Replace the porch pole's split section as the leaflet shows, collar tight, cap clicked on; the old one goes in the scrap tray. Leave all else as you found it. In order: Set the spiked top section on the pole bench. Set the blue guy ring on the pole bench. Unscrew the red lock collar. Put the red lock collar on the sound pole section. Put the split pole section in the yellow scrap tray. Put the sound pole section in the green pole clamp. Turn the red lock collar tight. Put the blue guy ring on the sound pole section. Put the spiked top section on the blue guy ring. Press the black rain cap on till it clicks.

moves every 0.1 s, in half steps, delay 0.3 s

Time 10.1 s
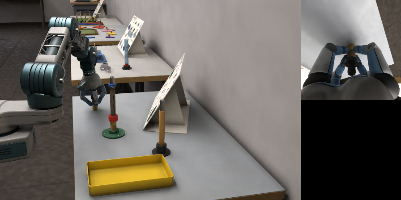C520 R435647650509598520463484592020t500481656i522500657m500519656r482500656e421546575

Rt500497500i503500500m500503500r497500500
Rt500495500i505500500m500505500r495500500
Rt500489501i510500500m500511500r488500501
Ri508500500m500509501
Ri504500500r492500501
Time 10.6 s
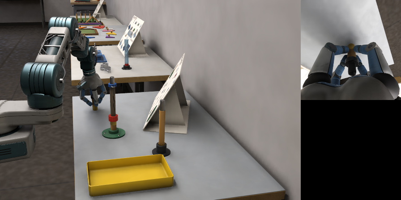C520 R435647650509598520463484592025t500478656i524500657m500522656r480500656e421546575

Ri501500500r496500501
hold
Rm500501500
hold
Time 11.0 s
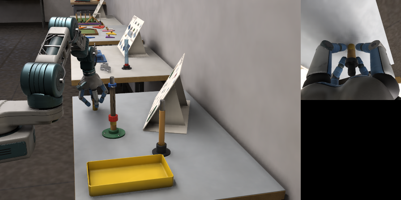C520 R435647650509598520463484592044t500468657i532500657m500531657r469500657e421546575

hold
R500480500t500494500i505500500m500505500r495500500
R500458500
R498430499t500496500
R500410497t500495500i506500500m500506500r494500500
R502396494501500498500t500494500i507500500m500507500r493500500
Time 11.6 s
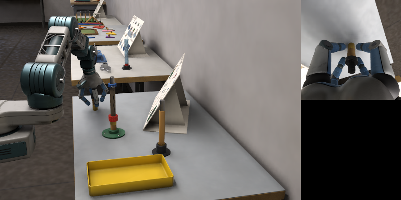C520 R435642650509598520463484592053t500464657i536500657m500535657r465500657e421544573

R506392487505500497500
R508392478511502494500e493458438
R514394469515504492500e492456427
R515396465516504490500
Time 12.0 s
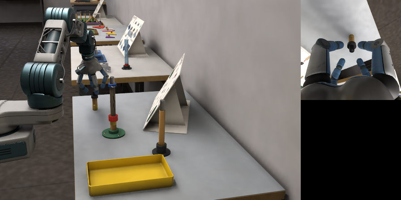C520 R435622648510597523463482591066t500457657i542500657m500542657r458500658e420534566

R513400464515504492500
R517404454515504492500
R524412442514504493500
R531428426510504495500
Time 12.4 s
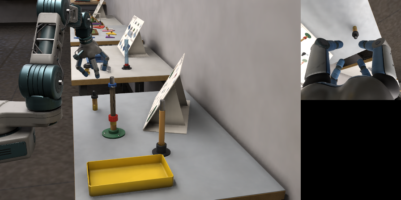C520 R438599642516593534464474590068t500457657i543500657m500543657r457500658e418525550

R534444416505504497500
R536466407
R539482401499502502500
R541496398495504503500
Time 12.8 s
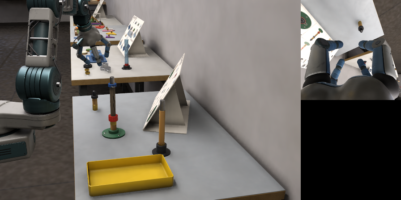C520 R444583627521589541466468588068t500457657i544500657m500543657r457500657e418517530

R540504397495504503500
R540506397495502503500
R540506397495502503500
R539504404495502503500
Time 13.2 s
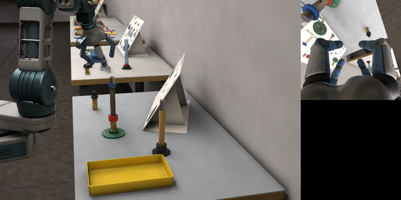C520 R453582605521590539468469589068t500457657i544500657m500543657r457500657e417514512

R535506414495502503500
R530512438495502503500
R525522466
R519526493
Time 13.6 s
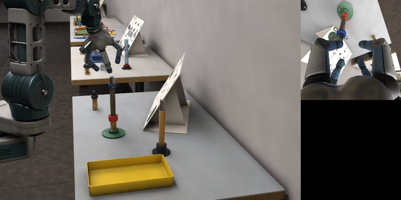C520 R461583585520591536470471591068t500457657i544500657m500543657r457500657e414513498

R515526508
R508516509
R503506505
hold
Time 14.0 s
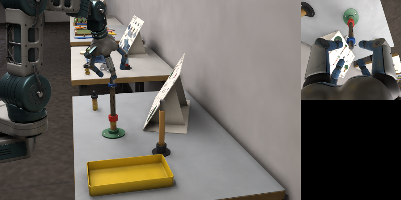C520 R465588581519592534470472591068t500457657i544500657m500543657r457500657e415513499

R502500501
hold
hold
hold
R503510508
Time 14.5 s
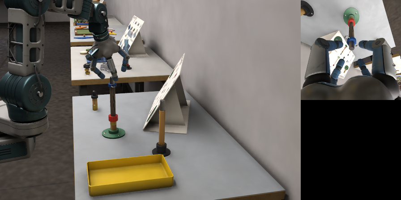C520 R465589582519592534470472591068t500457657i544500657m500543657r457500657e416513500

R508522518i499500500m500499500r501500500
R510530522t500504500i494500499m500494499r506500499
R510532519500502500500t500500501i499500500m500499500r501500500
R506530511t500503499i495500499m500495499r505500499
R503524505t500506500i495500500m500495500r505500500
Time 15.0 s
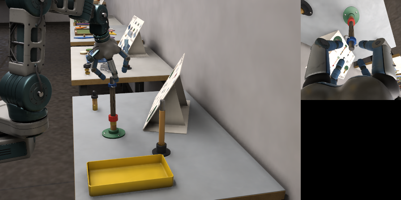C520 R466592584519592534470472591067t500457657i543500657m500543657r457500657e418514503

R500514500t500512500i489500500m500489500r511500500
R500506500t500511501i490500501m500490501r510500501
Rt500501499i497500499m500497499r503500499
R500502500t500501497i493500496m500496497r504500497
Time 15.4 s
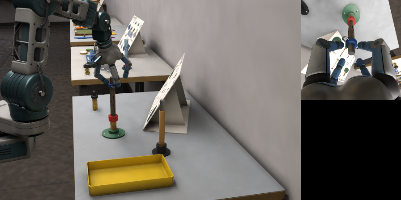C520 R468597587519592534471472592056t500463657i537500657m500537657r463500657e419514506

Rt500504496i489500495m500494496r506500496
Ri490500496
Rt500507498i490500497m500494498r506500498
R500492500t500507499
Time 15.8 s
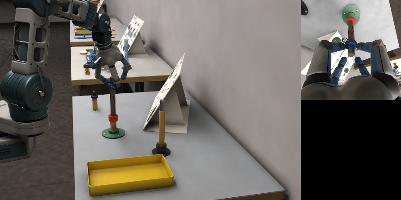C520 R467598586519592534471472592045t500466657i533500657m500529655r471500655e419514506

R500478500m500498500r502500500
R500462500i489500497
R502450501
R500450500
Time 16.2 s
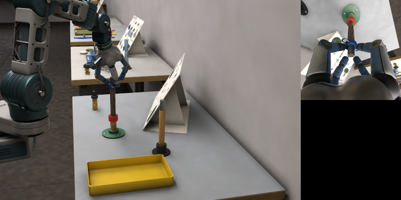C520 R467597586519592534471472592037t500467656i533500656m500523653r477500653e419514505

R500460500
R500474500
hold
R500498500
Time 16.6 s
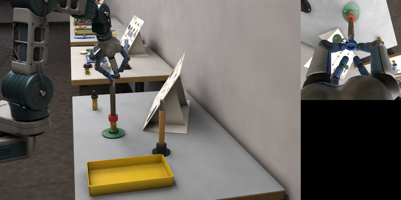C520 R467587586520592534471472592037t500467657i533500657m500523653r477500653e418513503

hold
hold
R491502519
R481504539500502500500
R470510564
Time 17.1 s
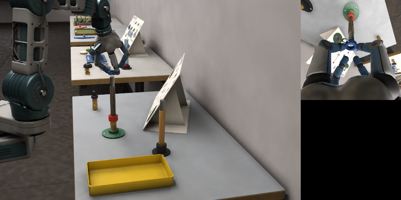C520 R468585586519592534471472592037t500467657i533500657m500523653r477500653e418513503

R464518580500504500500e512512556
R460532588500504500500e510518570
R459546586500504500500e508520576
R463566576
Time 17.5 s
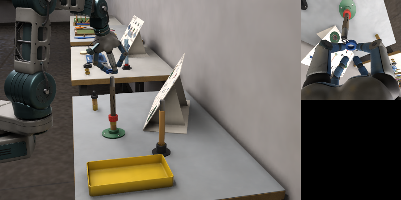C520 R463586596520592534472472592037t500467657i533500657m500523653r477500653e420514512

R471584560501504498500
R481598539
R489604525
R495608509
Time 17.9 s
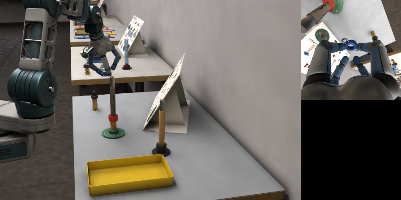C520 R455598613520592533475473593037t500467657i533500657m500523653r477500653e421519528

R499610502
R500610497
R500610497e510542540
R500600497e510544538
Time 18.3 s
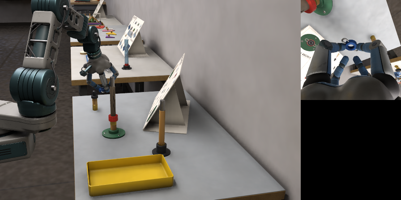C520 R453620618521592533475473593037t500467657i533500657m500523653r477500653e423525538

R501586496e509544535
R503562497
R501540498
R500528500
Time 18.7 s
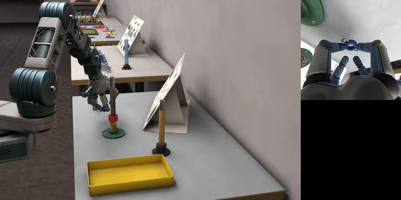C520 R453642618521592533475473593037t500467657i533500657m500523653r477500653e425534547

R498522499
R501512498
R500506497
hold
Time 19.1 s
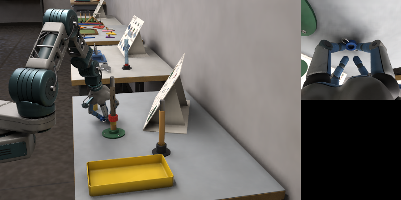C520 R453651618521592533475472593037t500467657i533500657m500523653r477500653e426538550

hold
R500504497t500503499i494500498
R500500497t500500499i501500500
Rt500498500i502500500m500502500r498500500
Rt500496500i504500500m500505500r495500500
Rt500493501i507500501m500512502r488500502
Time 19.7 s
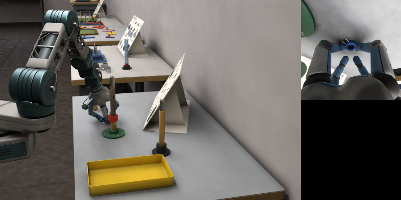C520 R453651618521592533475472593038t500466657i534500657m500523653r477500653e426538550

Rt500492501i509500501m500513503r486500503
Rt500491501i509500501m500512503r488500503
Rt500492501i509500501m500508502r492500502
R501490498t500490501i510500500m500507501r493500501
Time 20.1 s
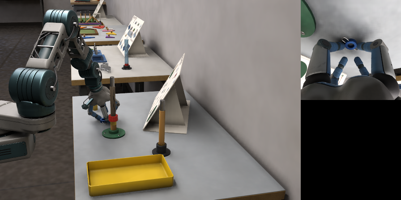C520 R453651618521592533475472593052t500462657i538500657m500533655r467500655e426537550

R500472497t500490501i511500501m500506501r494500501
R494452489500508500500t500493500i507500500m500507500r493500500
R484440476497520500500t500501500i501500500r495500500
R473448455496538499500i498500500m500504500
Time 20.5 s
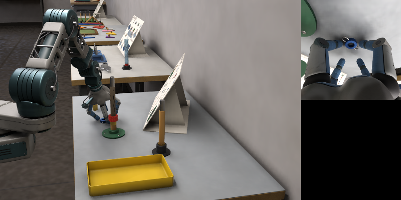C520 R453648618521592533475472593072t500451658i548500657m500542657r458500657e425536549

R462464435495554496500i497500500
R458478415498570493500
R461484405501584487500t500501500
R480486408505590483500e448500489
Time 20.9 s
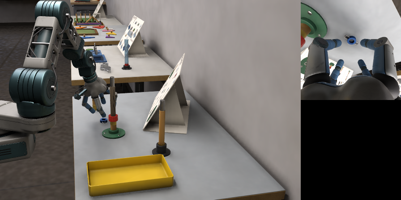C520 R448638608529592525499474597077t500452658i549500657m500547657r453500657e418528542

R498488421507588480500
R515494447507584483500
R527498478505580488500
R539504507500582494500
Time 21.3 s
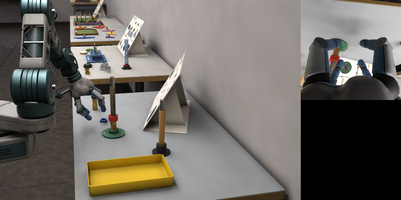C520 R444635589548588504552468579076t500452658i548500657m500547657r453500657e408527539

R547506525498586499500
R553508528498590499500
R555508516500594500500
R550508501500590500500
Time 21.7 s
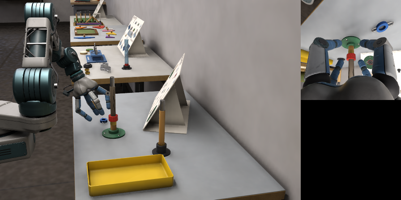C520 R451635588546585476586463535076t500452658i548500657m500547657r453500657e412534553

R545506494498582499500
R533504492497564497500
R521504494497544497500
R511502496497524497500
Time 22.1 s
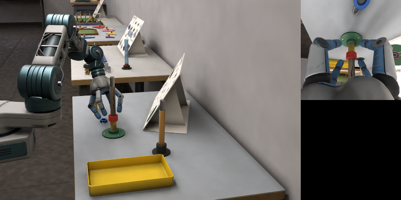C520 R461636589521585452590463475076t500452658i548500657m500547657r453500657e424545568

R506500500
R503500500
R503500497500500500500
hold
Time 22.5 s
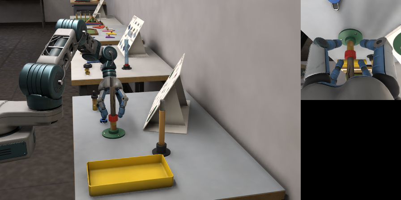C520 R464637588511584447581462457076t500452658i548500657m500547657r453500657e429548573

hold
R499502489t500503500i498500500m500498500r502500500
R501504477t500505500i495500500m500490500r505500500e501504477
R502506470t500505500i495500500m500495500
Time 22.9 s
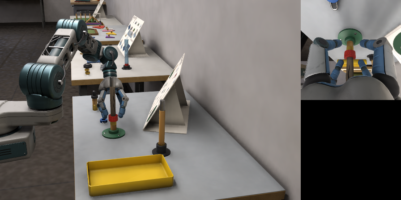C520 R464637588511584447581462456076t500452658i548500657m500547657r453500657e429548573

R501506474t500510500i490500500m500491500r510500500
R499502486t500512500i488500500m500489500r511500500
Rt500513500i488500500m500489500r511500500
R500500500t500506500i489500500m500490500r511500500
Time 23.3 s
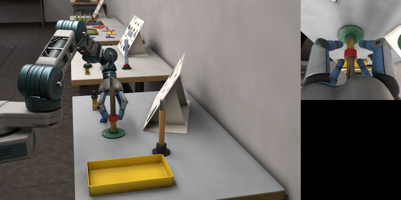C520 R464638583511584447581462457062t500459658i542500658m500540657r459500657e429548568

Rt500505500i495500500m500495500r504500500
Rt500500499i500500499m500501500r504500500
Rt500510496i486500494m500488495r511500495
Rt500517493i476500489m500477489r521500490
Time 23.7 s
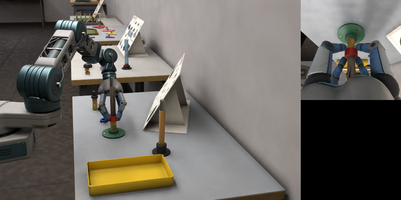C520 R464638582511584447581462457041t500470658i531500658m500530658r471500657e429548567

R500500500500496500500t500519492i472500487m500473487r524500488
R500500500500486500500t500520491i470500485m500471485r527500486
R498498499498474499500t500522489i467500482m500468482r530500483
R497498497498456499500t500523489i466500481m500467481r532500482
R495498496498438499500
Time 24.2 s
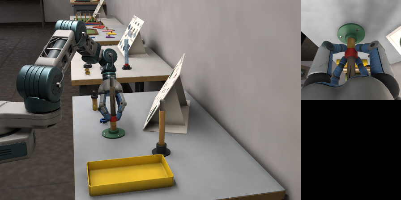C520 R464638582513584448583462460037t500472657i529500657m500528657r473500657e429548566

R495498496498424499500
R494498495497416500500r531500482
R495498493497412500500
R495498493498412499500e467460428
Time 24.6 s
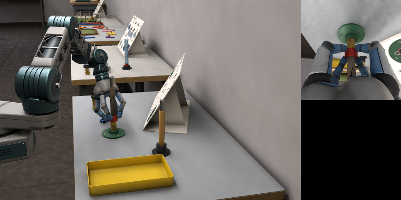C520 R464638582534584459592462498036t500473657i529500657m500528657r473500657e422542559

R497498492498412499500e474466424
R497498492498412499500e484462425
R499498492498412499500
R499498492498412499500
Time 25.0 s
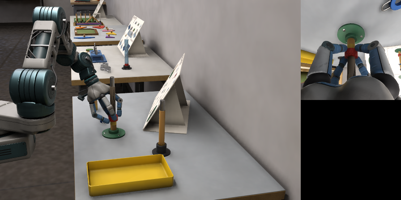C520 R464638581552584488575462554036t500473657i529500657m500528657r473500656e415533544

R501498490500412497500
R502498491500410497500t500522489m500466480
R502500491498410499500
R502500491500412500500
